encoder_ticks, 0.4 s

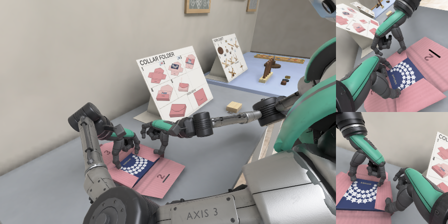R joints 44 27 -66 112 -12 -74 89, 527 16 859, 42 26 -87, 90 -20 38, 37, tips 15 11 113, 15 83 114, 6 44 74, -10 41 66, -22 39 60. L joints 64 30 -53 71 90 -80 -57, 548 98 844, -9 -1 -100, -5 100 0, 46, tips 13 -5 123, 15 -89 124, 6 -43 74, -10 -40 66, -22 -39 59. Torso joints 235. Base. Camera 134 456 1289, 51 -73 -46, -81 -58 1
2551,2351,1300,3325,1914,1211,3059,37,15,11,113,15,83,114,6,44,74,-10,41,66,-22,39,60,2772,2385,1448,2855,3072,1142,1400,46,13,-5,123,15,-89,124,6,-43,74,-10,-40,66,-22,-39,59,235,0,0,2048

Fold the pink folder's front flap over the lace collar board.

2578,2415,1287,3382,2029,1306,2936,38,15,11,113,15,84,115,6,44,74,-10,40,66,-21,40,60,2767,2384,1444,2849,3068,1144,1393,47,13,-5,123,16,-88,125,6,-43,74,-10,-40,67,-21,-39,59,235,0,0,2048
